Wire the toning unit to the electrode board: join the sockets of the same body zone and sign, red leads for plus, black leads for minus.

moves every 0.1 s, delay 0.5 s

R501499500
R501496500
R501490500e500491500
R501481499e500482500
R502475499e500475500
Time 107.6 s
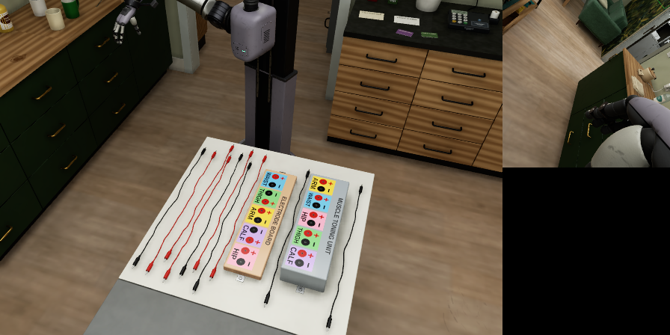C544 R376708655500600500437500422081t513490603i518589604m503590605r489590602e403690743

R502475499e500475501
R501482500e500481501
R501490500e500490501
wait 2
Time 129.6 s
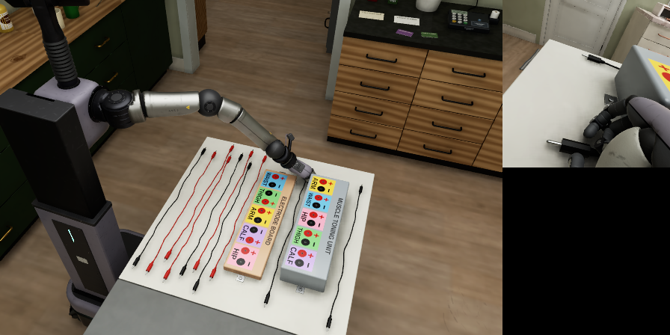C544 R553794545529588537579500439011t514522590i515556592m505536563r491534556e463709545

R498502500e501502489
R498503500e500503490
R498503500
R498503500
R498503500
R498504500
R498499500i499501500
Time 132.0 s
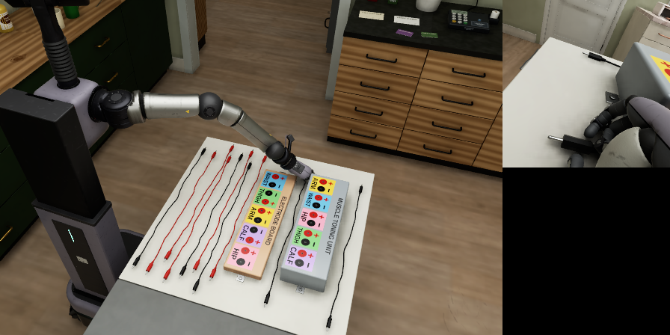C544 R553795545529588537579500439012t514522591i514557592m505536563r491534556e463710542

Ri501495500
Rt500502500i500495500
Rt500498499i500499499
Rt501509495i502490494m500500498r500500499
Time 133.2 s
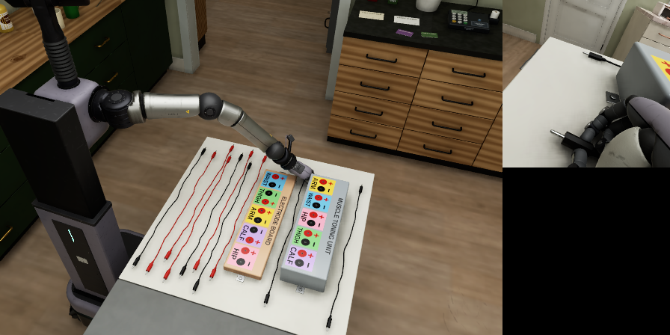C544 R553795545529588537579500439001t514528590i516546590m505536560r491534553e463710542

hold
hold
R498491500m500501498r500501498
R499481499
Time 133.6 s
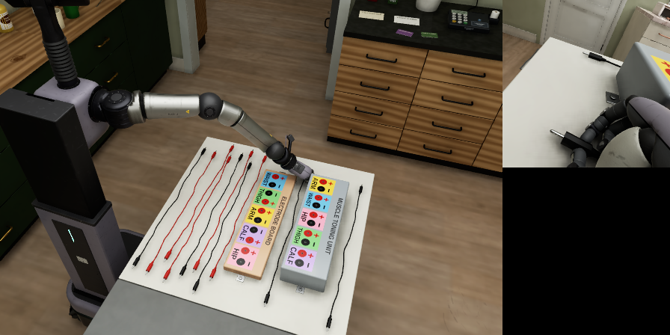C544 R553795545529588537579500439001t515527590i516546591m505536557r491534551e463710542

R499464499
R498450497
R496442492497499501500t501511494r500501499
R493441485493497502500
R488449474488495504500t501514492i502488492
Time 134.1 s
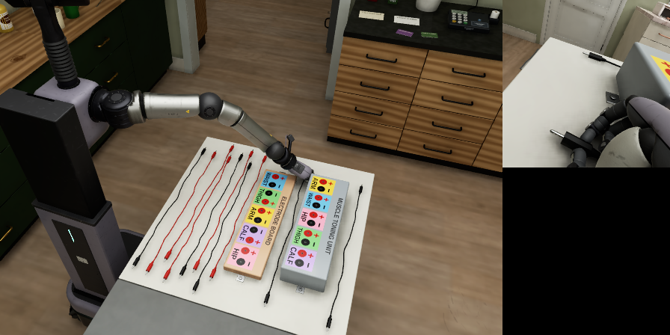C544 R553795545529588537579500439001t515527590i516546591m505537554r491534549e463710542

R483458465484493505500t502517491i503486491r500501500
R477469461481492505500t502519489i503484489
R472479460479491505500t503521487i503482487
R467485463478491506500t503523485i504481485e487470515
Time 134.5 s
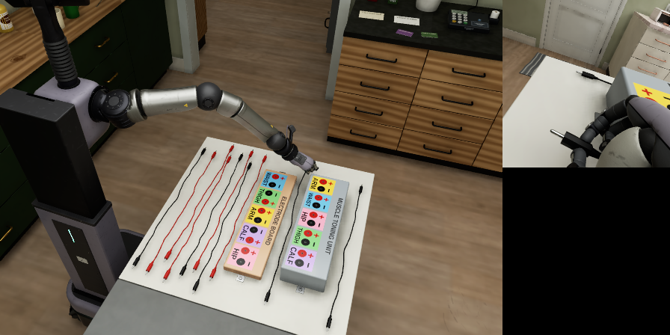C544 R554781544529589536579499439002t515527590i516546591m505538553r491535547e463697538

R464490467478491506500t504523484i505480483e487475525
R462493471478491506500t504521486i504481485e487478521
R462495474478491506500t504520487i504482486
R461496476478491506500t503516491i503485490m500501498r500501498
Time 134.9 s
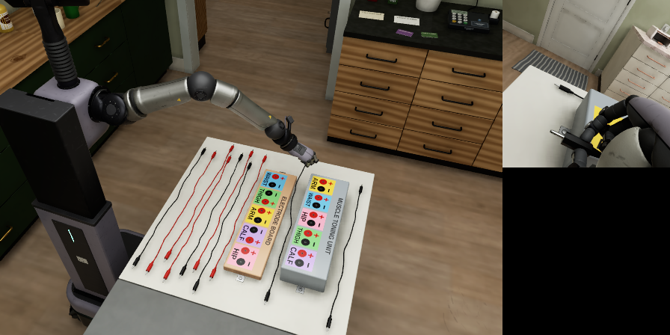C544 R549767534522595524584494445001t514528590i516546590m505538553r491536547e459682531

R461496477478491506500t502512493i502489493
R461497478478491506500t502510494i502490494m500501499r500500499
R462497479478490507500m500500501
R462497480478490507500e491488508
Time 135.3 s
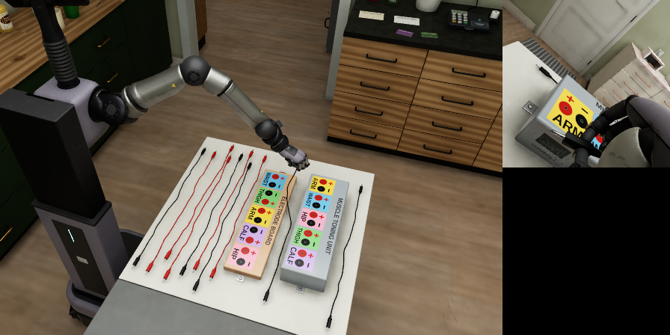C544 R539763522515599502589487457001t514529590i516546590m505538553r491536547e455673537

R461498480477490507500e492490510
R461498480477491506500e492492510
R460498479478491506500r500500501e493493509
R460498477478491506500
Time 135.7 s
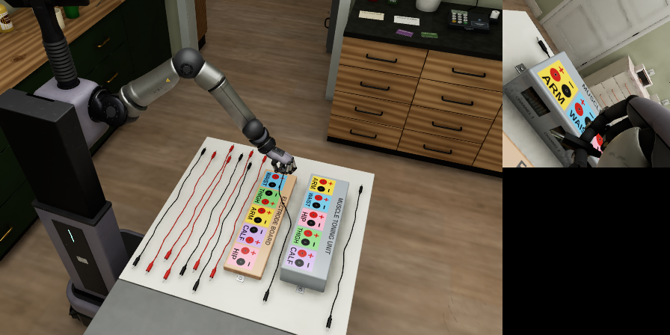C544 R526762513510597479594484469002t514528590i516546591m505539551r491537545e451666536

R460498475478491506500
R460498472478491506500
R464498469478491506500
R484503467479491506500
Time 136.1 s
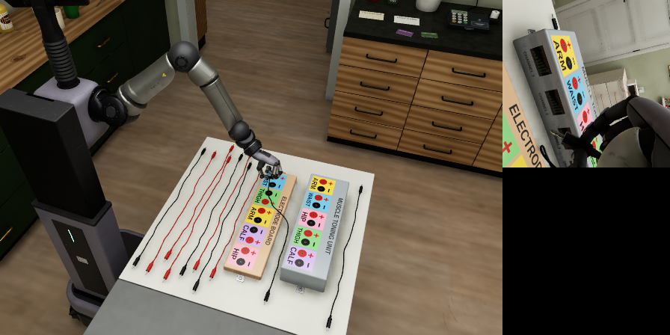C544 R514761506506589456598485484002t514527590i516546590m505538552r491537545e448662538

R506510469480491506500
R519521475482492505500
R521530484485494504500
R515532491490496503500e523539497
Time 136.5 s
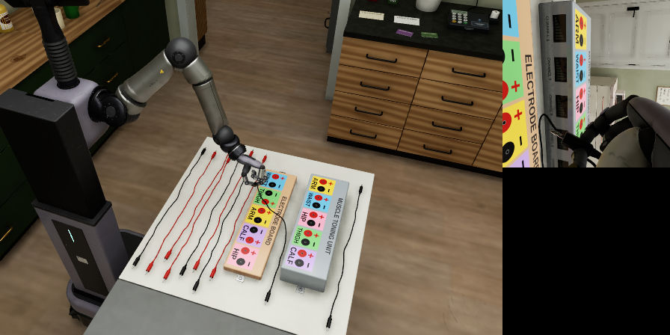C544 R501760497507576436599489498002t514527590i516546590m505538552r491537546e446661540

R509529496
R504519498
hold
R500503500
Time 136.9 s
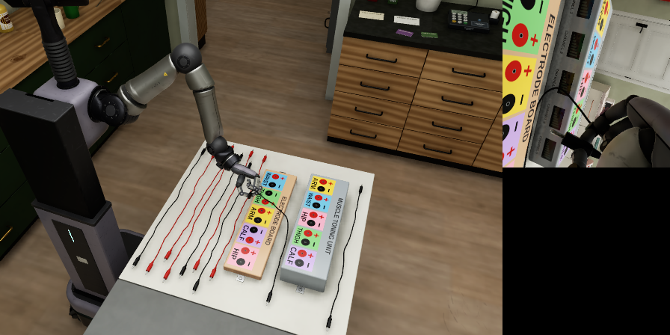C544 R500762487509560421600497509002t514527590i516546590m505538552r491537546e451667540

hold
hold
hold
hold
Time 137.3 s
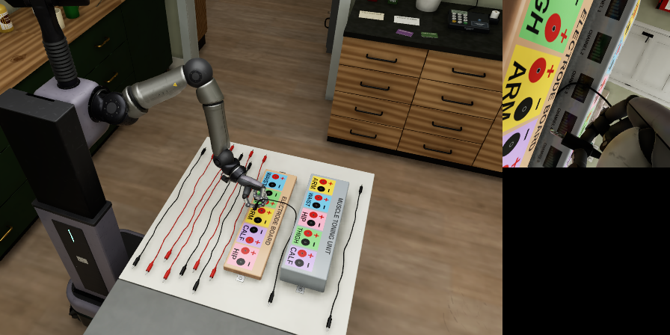C544 R504772484511553416599500513002t514527590i516546590m505538552r491537546e457678539

R500499501
R500499502
hold
hold
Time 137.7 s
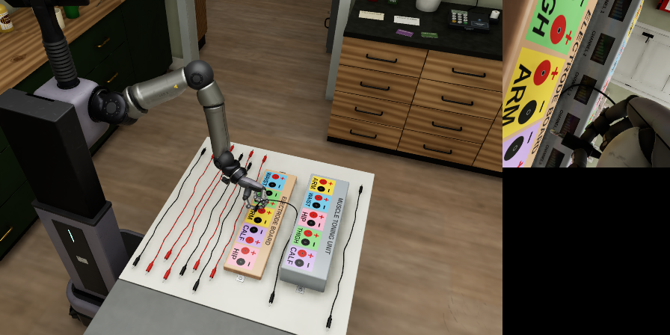C544 R504773484511553416599500513002t514527590i516546590m505538552r491537546e458678538

hold
hold
R502505500
R504511499
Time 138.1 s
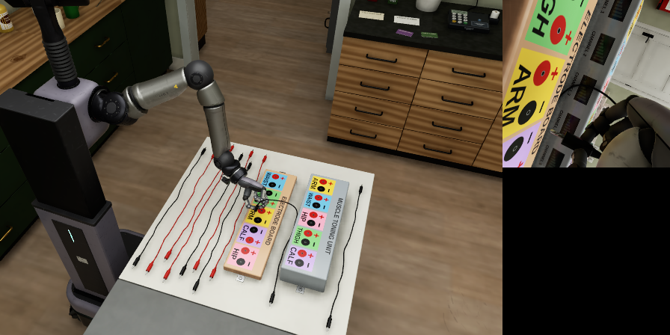C544 R505773484511553416599500513002t514527590i516546590m505538552r491537546e458678538

R505515498
R505516498
R503513499
R501510500
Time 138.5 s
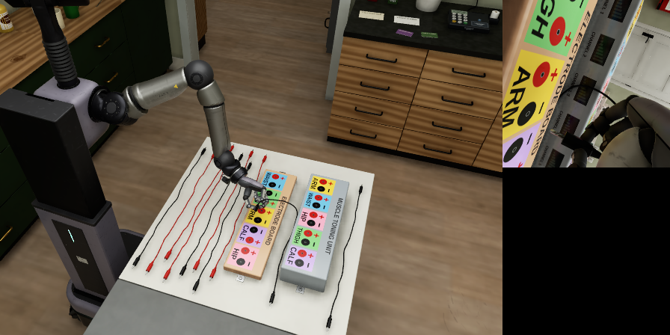C544 R505773484511553416599500513002t514527590i516546590m505538552r491537546e458678538

hold
hold
hold
R499500501
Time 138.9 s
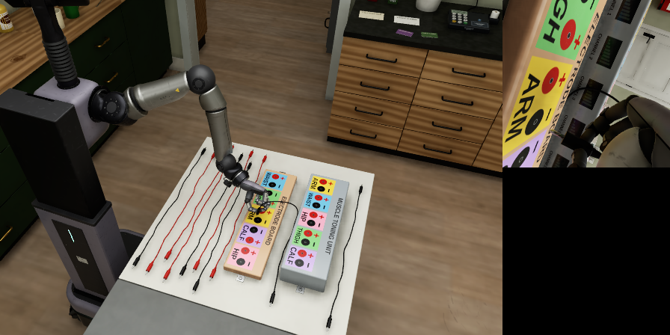C544 R506777484511553416599500513002t514527590i516546590m505538552r491537546e459682536

hold
hold
hold
hold
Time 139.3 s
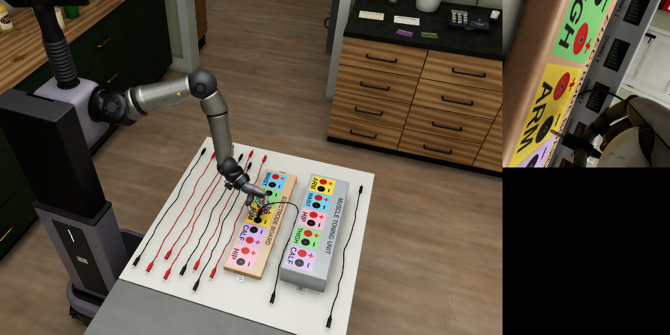C544 R507780484511553416599500513002t514527590i516546590m505538552r491537546e460684535

hold
hold
R499500499
R499502499
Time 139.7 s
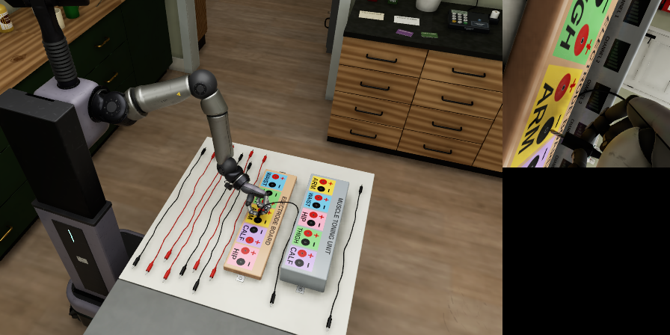C544 R507780484511553416599500513002t514527590i516546590m505538552r491537546e460685535

R499502499
R499503500
R499503500
R498504501500500499500
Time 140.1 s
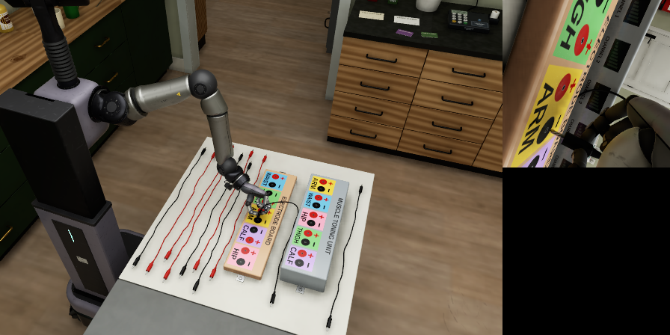C544 R507780484511553416599500513002t514527590i516546590m505538552r491537546e460685535

R498503502500500497500t501511496
R496503503501500494500t502512495i503489493
R495502503502500491500t503515493i503487491
R494502504503500490500t504517491i504485489
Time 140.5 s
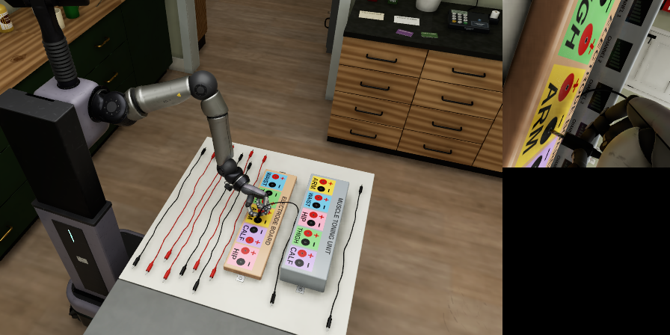C544 R507781483511553416599500513002t514527590i516546590m505538552r491537546e461685534

R495502503502500492500t504519489i504483487
Rt505521487i505481485
Rt505525484i505479484
Rt506525484
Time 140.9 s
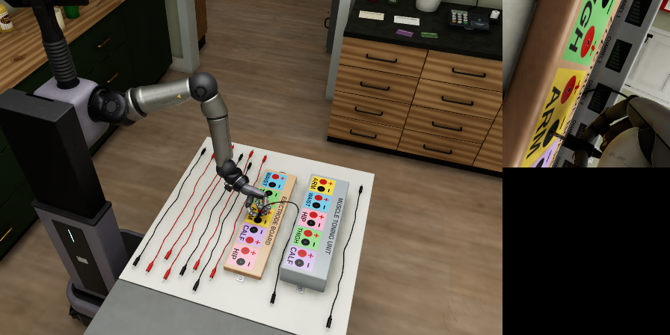C544 R507781484512553416599497513002t513527590i516546590m505538552r491537546e461686534

Ri505478483
Rt507525483
hold
Ri506477481
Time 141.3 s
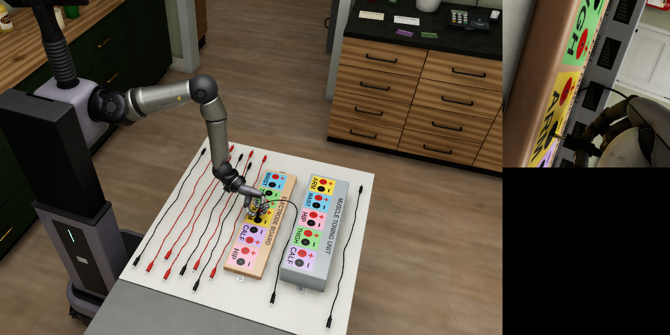C544 R506781484517553417598488513001t513528589i516546590m505538552r491537546e461687532

R499501501t506522485i505479484
R499498501500500500500t505520487i504480486
R500495501t505519489i504482488
R500493500t505518490i504483489
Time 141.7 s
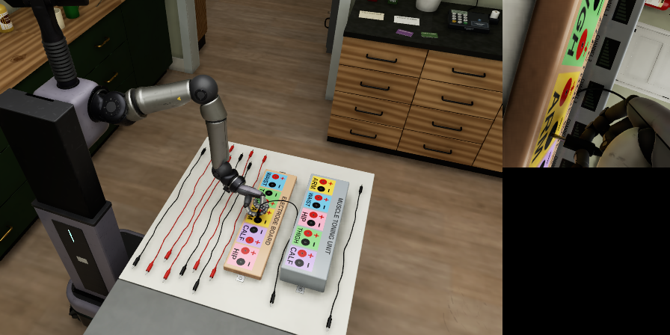C544 R506781484518553417598487513001t512529590i516546591m505538552r491537546e461688532

R500492500t504516491i503484491
R499493501t503511494i502488494
R499495501t503508496i502492496
hold
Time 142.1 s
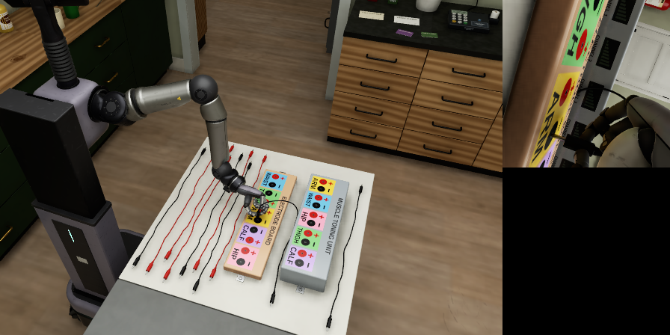C544 R506781484518553417598487513001t512529590i516546591m505538552r491537546e461687532

R499498500
hold
hold
hold
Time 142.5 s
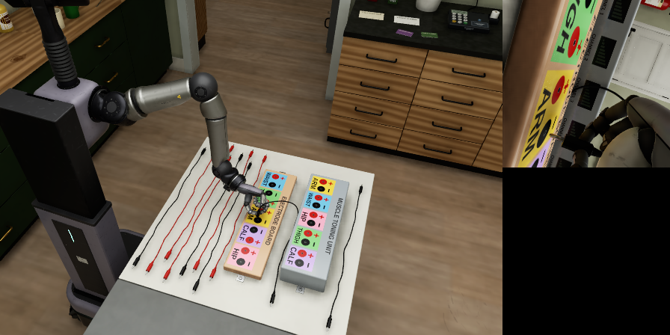C544 R506779484518553417598487513001t512528591i516546592m505538552r491537546e461686533

R502500499
R504502498
R505503497
R505503497
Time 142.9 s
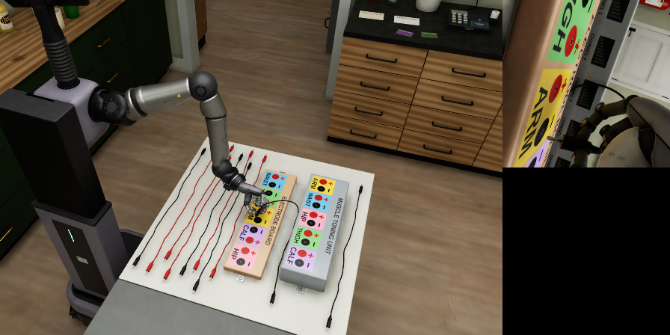C544 R506779484518553417598487513002t513528591i519546592m505538552r491537546e461685534

R503503499
R501503500
R499504501
R498504501500500499500
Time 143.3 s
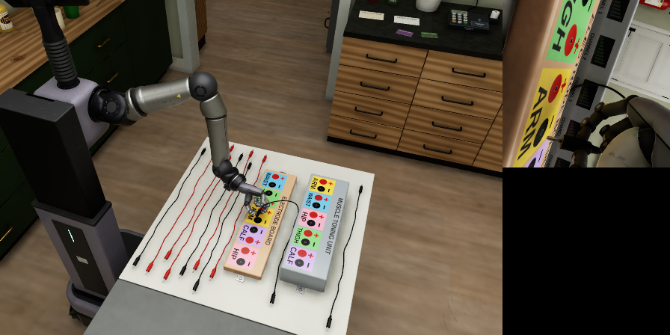C544 R506779484518553417598487513002t513528591i519546592m505538552r491537546e461686533

R497503501501500497500
R496501501502500494500
R495501502503500491500
R495500502504500489500
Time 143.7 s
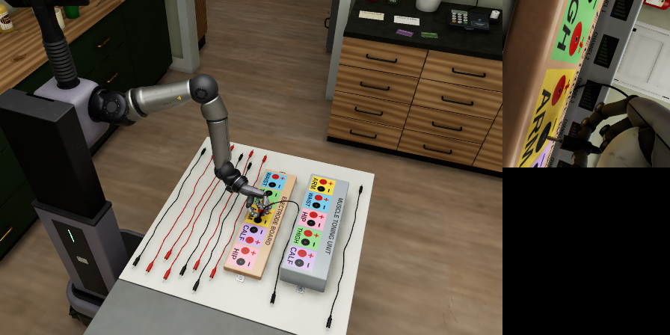C544 R508780483518553417598487513002t513528591i519546592m505538552r491537546e461687532

R494499502505500487500t503510496i499491495
R494499502506500487500t503511495i499490494
R495499502504500490500t503512494i498489493
Rt504514492i498488492
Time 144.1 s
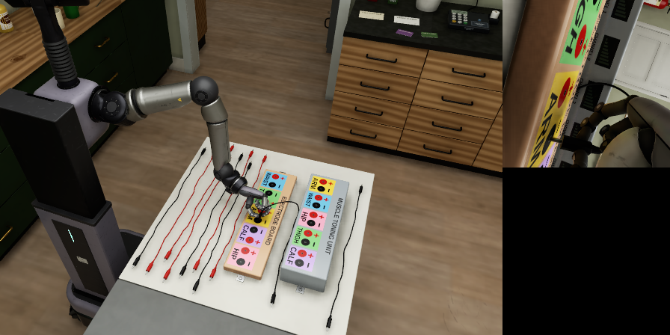C544 R507782483519554418598484513002t513528591i519546592m505538552r491537546e461688531

Rt504510495i501490495
Rt504509496i501492496
Rt504510495i502491495
Rt504509496i502492496
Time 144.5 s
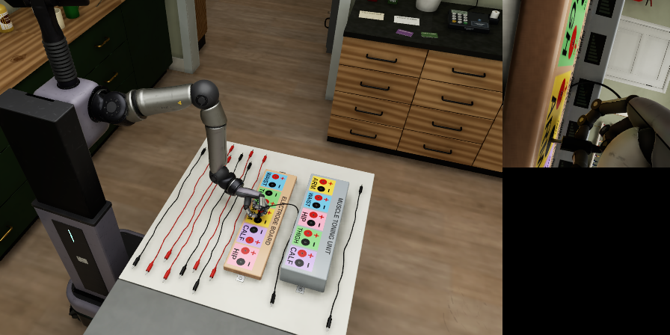C544 R506782484526555420595471511001t512528591i520546592m505538552r491537546e462690529

hold
Ri501492495
hold
hold
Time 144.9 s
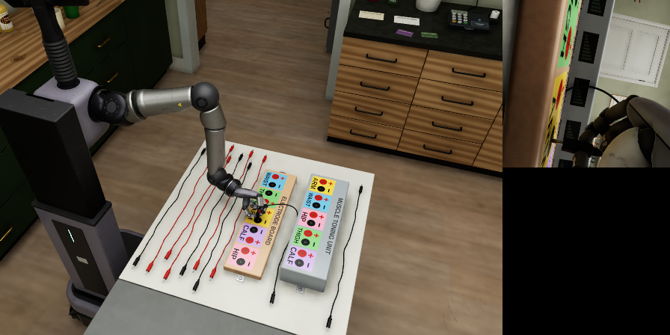C544 R505782484529555422593466511002t511527591i515546592m505538552r491537546e462691528

R499500501
R499501501
R499502501
hold
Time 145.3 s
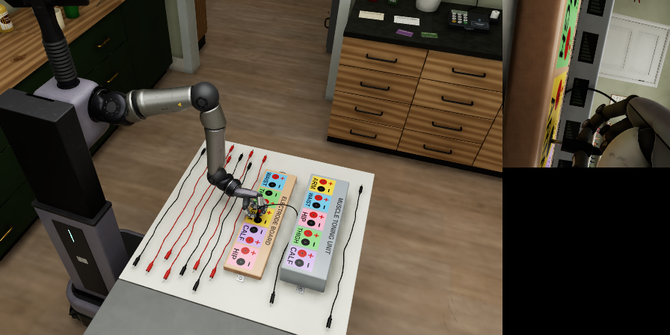C544 R506781484529555421593466511002t512527591i518546593m505538552r491537546e462691528

Rt504510495i500492495
Rt504511494i500490494
Rt504513494i500489493
Rt504514493i501488492
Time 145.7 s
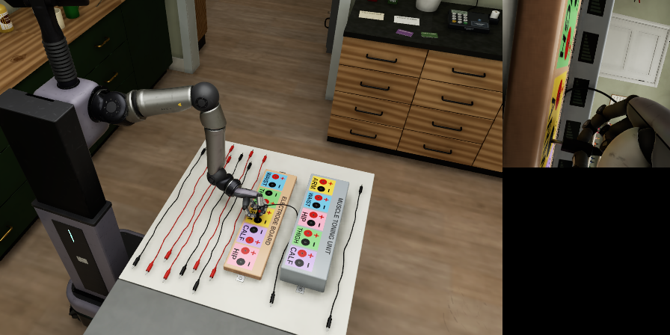C544 R505782484529555421593466511002t512527591i517546592m505538552r491537546e462691528

Rt504516492i501487491
Rt504514493i501488492
Rt505513494i502489494
Rt505511495i502490495
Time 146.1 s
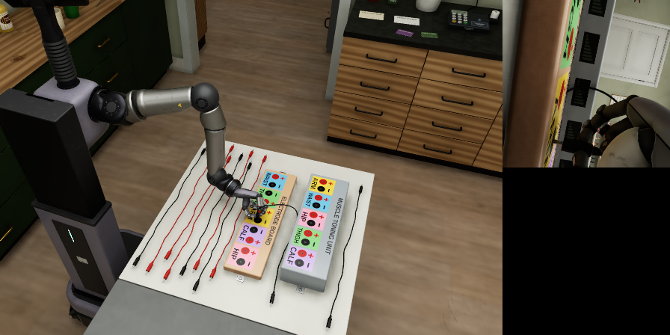C544 R505782484529555421593466511002t512527591i517546592m505538552r491537546e462692528

R500498500i502491495
R499495500t504512494i502489494
R499493500t505515493i503488492
R499490501t505517491i503486490
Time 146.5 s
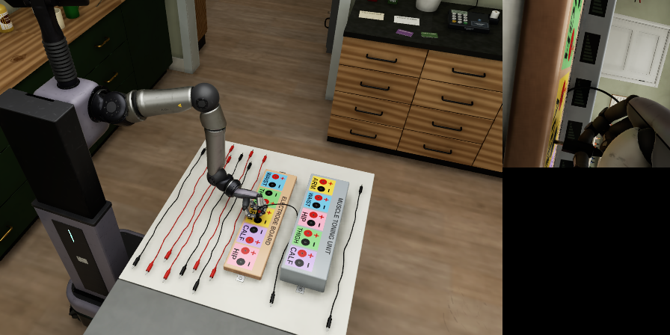C544 R505782484529555422593466511002t511528591i516545592m505538552r491537546e462692528

R499490501t505518490i503484489
R499492501i503485490
R500494500t504512494i502490494
hold
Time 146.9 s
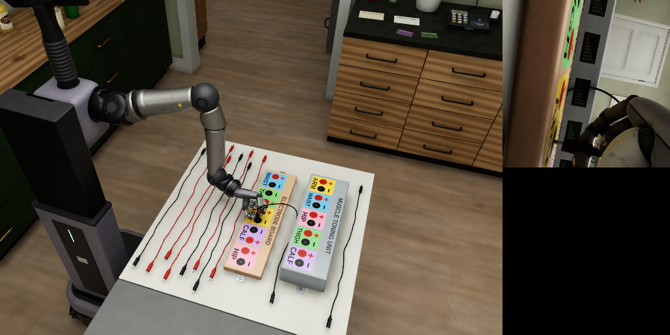C544 R505782484529555422594466511002t512527591i515546592m505538552r491537546e462692528

hold
hold
hold
R496500500
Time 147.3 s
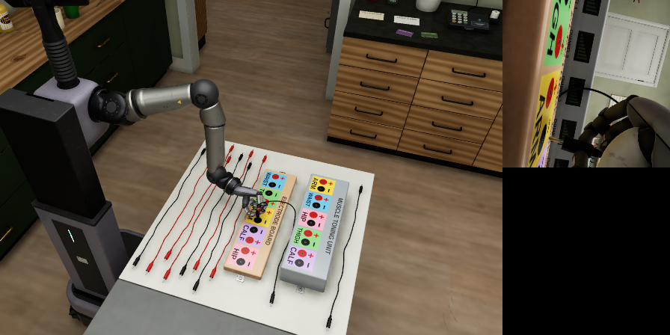C544 R505779484529555422593466511002t512528591i516545592m505538552r491537546e462689530

R494501500
R494502500
R497503500
hold
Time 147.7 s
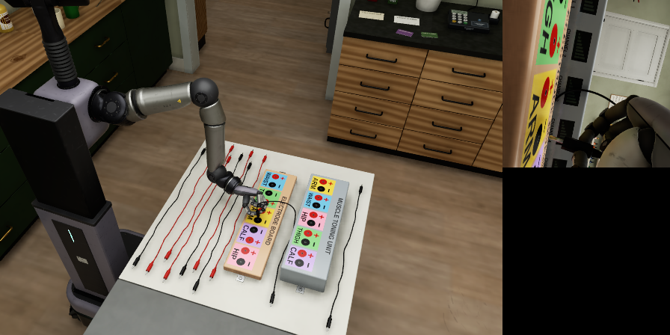C544 R506779484529555422593466511002t512527591i516545592m505538552r491537546e462689530

hold
R499500501
hold
hold
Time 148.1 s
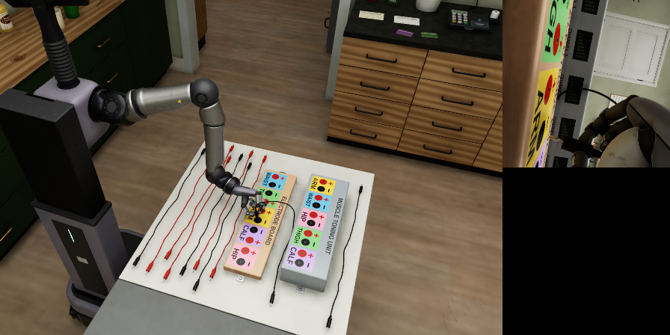C544 R504779484529555422593466511002t512527591i516545592m505538552r491537546e462689530

R500500500
R501502499
R501502499
R500503500
R500503501
R500504501
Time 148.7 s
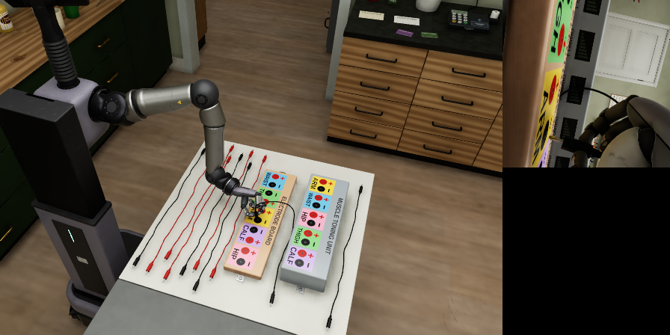C544 R504780484529555422593466511002t512527591i516545592m505538552r491537546e462690529

R501503502499500503500
R501502502499500506500
R502501503499500509500
R502500504499500511500
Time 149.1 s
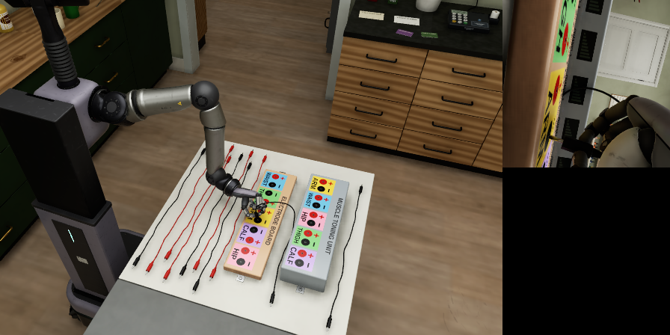C544 R505781484529555422593466511002t512527591i516545592m505538552r491537546e462691529

R502500503500500509500
Rt504514493i503488493
Rt504512494i502490494
Rt504513494i502489494
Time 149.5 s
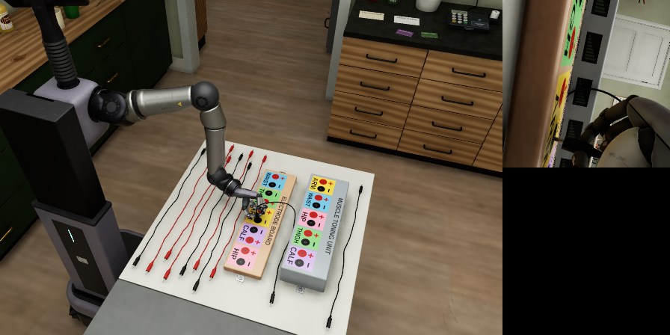C544 R505782484527555421595470511002t512527591i516545592m505538552r491537546e462691529

Rt504515492i503488492
Rt504516491i502486490
Rt505518490i503484489
R499500501500500498500t504514493i502488493
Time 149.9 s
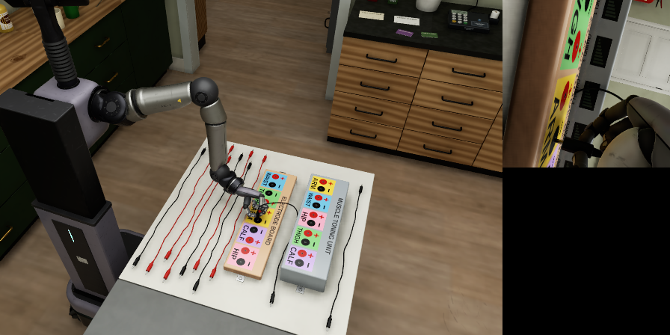C544 R506782485522557421597478511002t512527591i516545592m505538552r491537546e462689531

R499501501500500494500t505517490i503485490
R499503501501500491500t505516491i503486491
R498504500501500490500t505519489i503484488
R499504500501500492500t506521487i504482486
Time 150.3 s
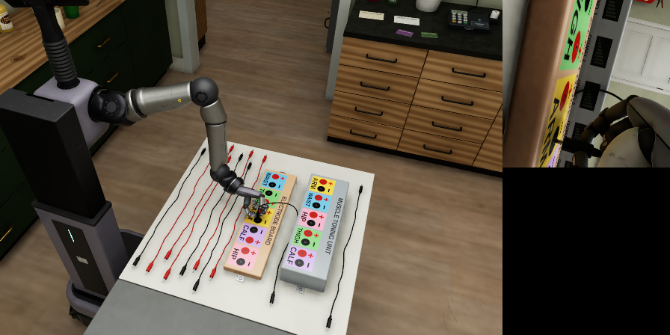C544 R506782485522557421597479511002t512528591i516545592m505538552r491537546e461689531

R499504500t507524485i505480484
R499505499500500497500t507525483i505478482
R498505499t508527480i506477479
R497506499i506477480
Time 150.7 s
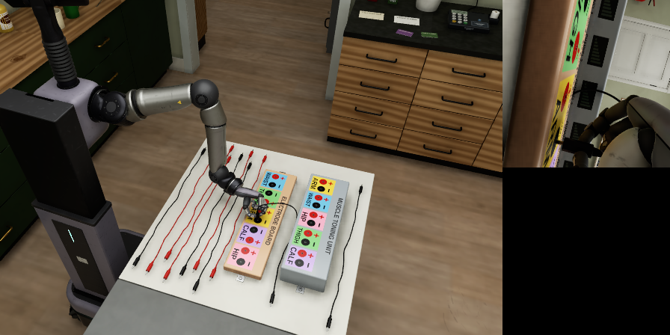C544 R505783485525556421596473511002t511527591i516545592m505538552r491537546e462690530

R497506501
R497506502
R499506502
R499506501
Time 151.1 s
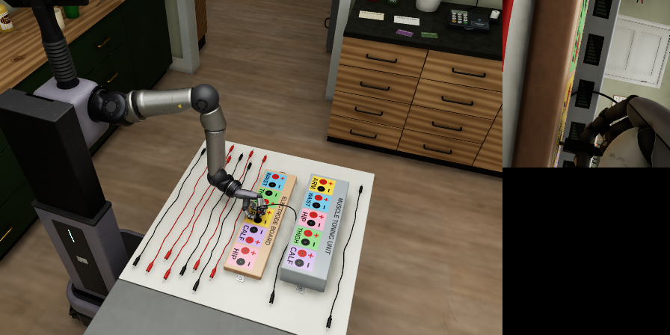C544 R505784484529555422594467511001t510528591i516545592m505538552r491537546e462693527

R499505499
hold
R498504499
hold
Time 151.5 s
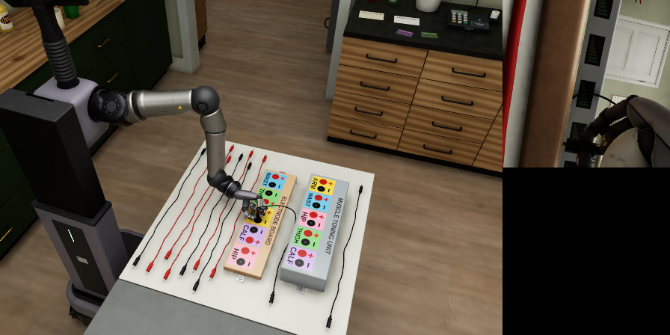C544 R505785485529555421593466511000t509530590i516546592m505538552r491537547e462694527

R498504500
hold
hold
R498502500500500500500t509523484i505478482m500499501r500499501
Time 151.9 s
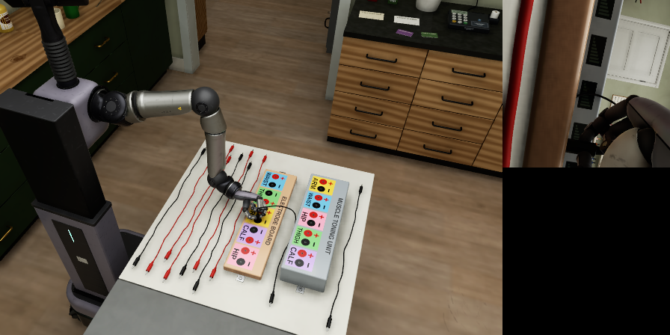C544 R506785485529555422593466511000t509530590i516546592m505538552r491537547e463694526

R499499501t508513492i503489491m500499504r500498503
R497491506t506499499i500504498m500498507r500497506
R495481512t506494501i499509500m500499506r500499505e497483510
R493464516499500499500t506494500i499509500r500499506
R492450517m500500502r500500505
R493442514t500498500m500500503r500500503
R495440512t499500500i499500500m500500503
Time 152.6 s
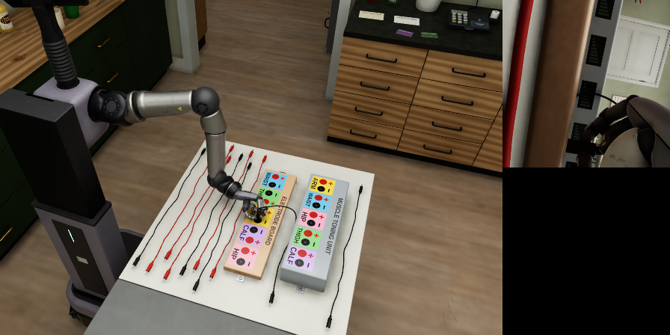C544 R506785485529555422593466511000t509529590i516546592m505537554r491535549e463694526

R496446509i500499500r500500499
R496456507
R496471504
hold
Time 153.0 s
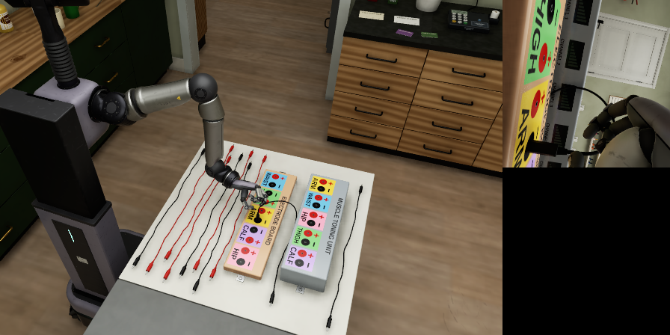C544 R504774489530555422593466511010t515523590i515556591m505536560r491534556e461686532

hold
hold
hold
B499500500
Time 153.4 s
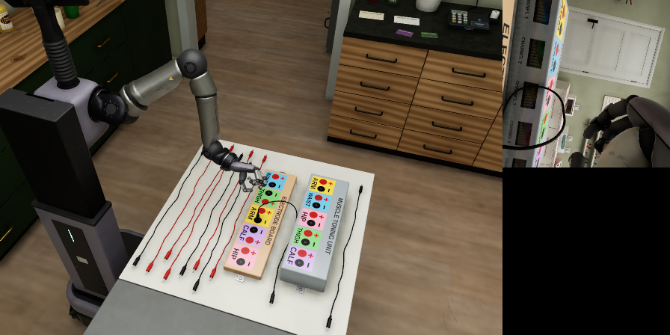C544 R503757492529554421593466511010t514523590i514555591m505536562r491534555e453671541

B491501500
B477502500
B467502500
B469502499
